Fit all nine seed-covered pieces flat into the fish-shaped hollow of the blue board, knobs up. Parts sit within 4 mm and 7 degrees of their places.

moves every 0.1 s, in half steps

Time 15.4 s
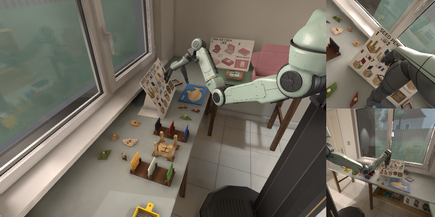C536 R520639516500600500401500511115t519487648i527625649m505626650r484626645e578628451

hold
Rm500498500
Ri497500500m500477498r500488501
Ri495500500m501448482r500451492
Ri493500499m502435455r502430465
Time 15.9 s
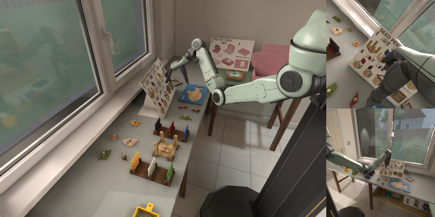C536 R520639516500600500401500511099t519487648i524624649m506587641r483593643e578628451

Rm502452449r503439438
Rm502479463r504471444
Rm501495485
Rm501498492
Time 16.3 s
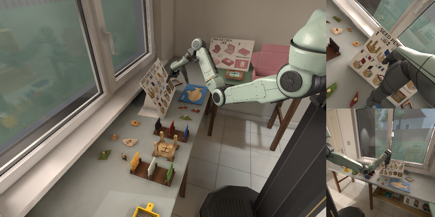C536 R520639516500600500401500511080t520487647i520621650m508553595r487548581e578628451

Rm500500495
Rm500500496r500500499 B504500495
B514500483
B526499468
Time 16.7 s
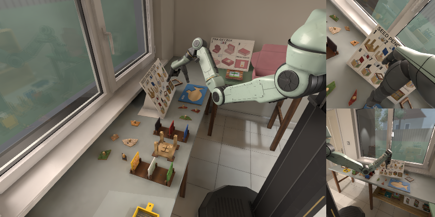C536 R522638520500600500401500514080t520487647i520621650m508552590r487548580e577628452

R496504502 B534499458
R497504504 B536499456
B533499460
B524499470
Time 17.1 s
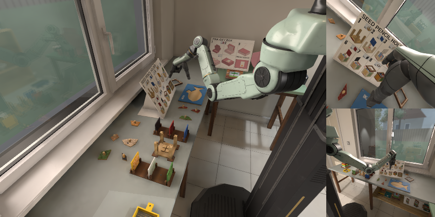C536 R526639536500600500404500526080t520487647i520621650m508552590r487548580e573628461

B511500486
R501496497
hold
R501498497
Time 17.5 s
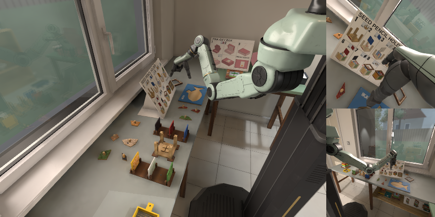C536 R527638537500600500404500528080t520487647i520621650m508552590r487548580e573627463

hold
hold
hold
hold
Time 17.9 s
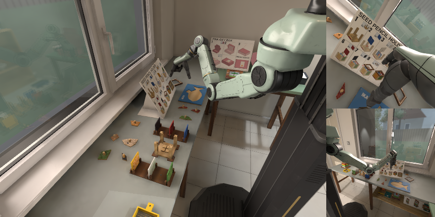C536 R527639537500600500404500528080t520487647i520621650m508552590r487548580e572628462

Rt500503501i500498500
R501500497t500506501i500494500
R502502495t500509501i500492500
R505506493500502500500t500511500i500493499
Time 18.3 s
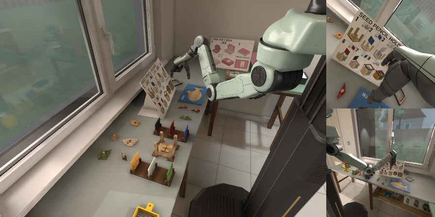C536 R527639536500600500404500528068t520495649i520612650m508552590r487548580e573628462

R506512490t500511500i500493499
R505516488500502500500t500511500i500492500
R507520487t500510500i500490500
R510522485500502500500t500511500i500489500
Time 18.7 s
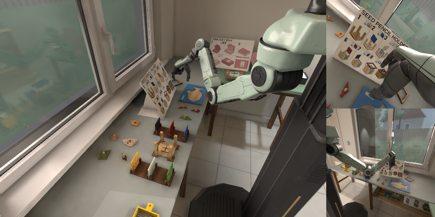C536 R528643533500600500404500529050t520508649i520602650m508552590r487548580e574632459

R511526483t500511500i500489500
R510530481500504500500t500511500i500489500
R509534479t500510500i500489500
R511538478500504500500t500509500i500489500
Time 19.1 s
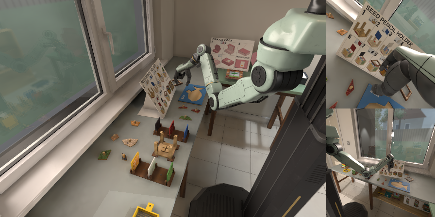C536 R531650529500600500405500532030t520521649i520588650m508552590r487548580e575638454

R513540477t500509500i501489500
R513540477500502500500t500510500i500495500
R510536481500504500500t500510500i500495500
R509536484t501508498i501489497m500500498r500500499
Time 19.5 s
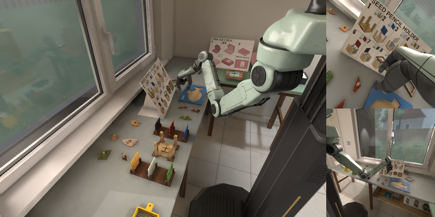C536 R533658524500600500406499535014t520532649i520580650m508552590r487548580e577644447

R507532485t500499500i500498500m500501500r499500500
R507530487499502498500t499500500m500500501
R506526490t500505499i500497499m500500501r500500499
R502524492t502521494i503480493m500500496r500500497
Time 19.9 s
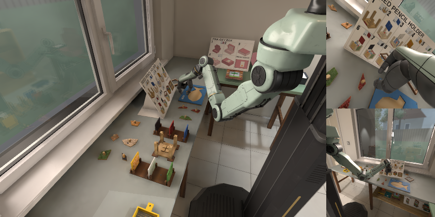C536 R535665522500600500406500535008t520536648i521574649m508552590r486548579e579648442

R503522494t500501500i500501500m500500499r501500500
R503518496t500503500i500499500m500500499r501500500
R501514497500502500500t499489503i498513504m500500502r500500502
R501512497
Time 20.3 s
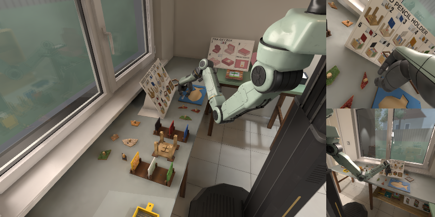C536 R535669521500600500407500536005t520538648i521573649m508553589r487548579e579650440

hold
R500504500m500500501
hold
hold
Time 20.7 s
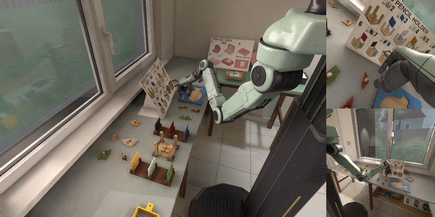C536 R535670521500600500407500536011t520535648i521577650m508553590r486548580e579650439

hold
R499512494
R496528489501500502500
R494548485
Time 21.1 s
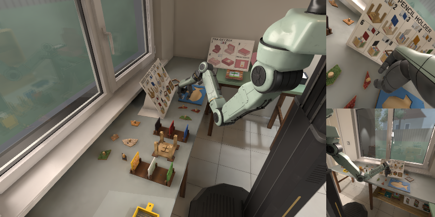C536 R535674520500600500407500536011t520535648i521577650m508553590r486548580e579652437

R494560485
R494558489
R497546495
R499530498
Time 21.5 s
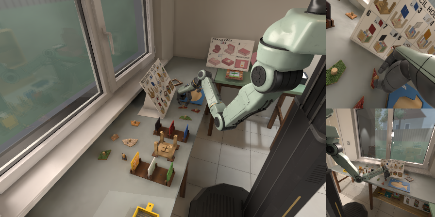C536 R534685518500600500407500536011t520535648i521577650m508553590r486548580e580655432

R502518499
R500508500
hold
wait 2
Rt500503500i500497500
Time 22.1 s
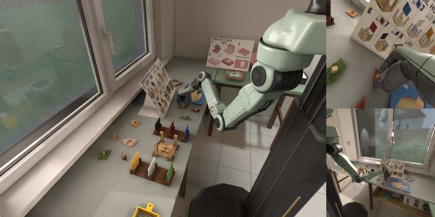C536 R534687518500600500407500536011t520535648i521577650m508553590r486548580e580655431

Rt500504500i500496500
Ri500496500
Rt500503500i501496500
Rt500503500i501496500
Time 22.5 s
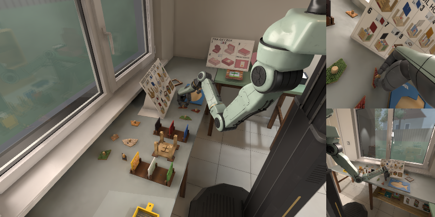C536 R534687518500600500407500536004t520539648i521572650m508553590r486548580e580655431

Ri500496500
Rt499503500i500496500
Rt500503500i500499500
Rt500502499i501497499m500500499r500500499
Rm500500496r500500497
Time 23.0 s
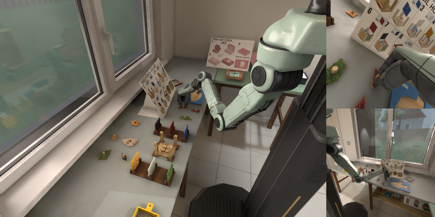C536 R534687518500600500407500536001t520541649i522570650m508553590r486548580e580655431

R500496500t500503499i500495499r500500496
R500486500i500496499m500500496
R502470504500502500500m500500496r500501497
R506452511500506500500t501504499
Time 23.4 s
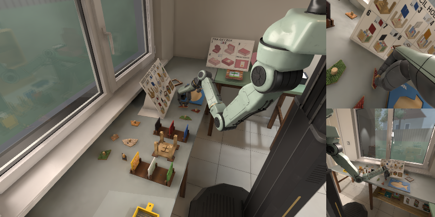C536 R534684518500600500407500537001t519540648i522569650m508553585r486549575e580655432

R514444529500514500500
R522448556500526500500
R529460578499538498500
R533478589500542500500
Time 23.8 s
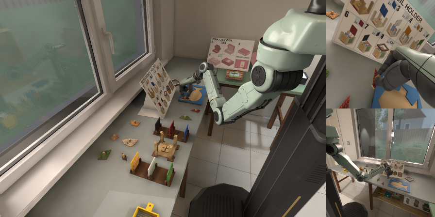C536 R538673529500600500416500554001t520541648i522569650m508553583r486549574e580650440

R536492594500544500500
R536500594500546500500
R536506594502544499500
R537510594504544498500
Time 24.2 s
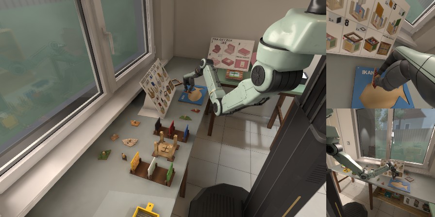C536 R546672550499600498438501578001t520541648i522569650m508553583r486549574e580642450

R541510592504546498500
R542508589504544500500
R545508587504544500500
R550506582504544498500
